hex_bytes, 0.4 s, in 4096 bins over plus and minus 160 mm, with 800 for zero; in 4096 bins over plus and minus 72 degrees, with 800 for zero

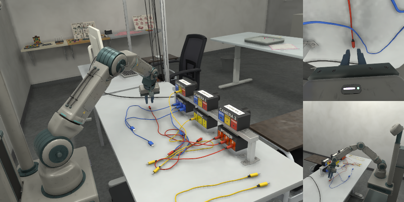R -63 558 1288, -9 91 40, -98 0 -21, 22. Base. Camera 609, -4 40 92, 100 9 0

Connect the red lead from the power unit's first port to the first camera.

88A802954800800800CD9800800800
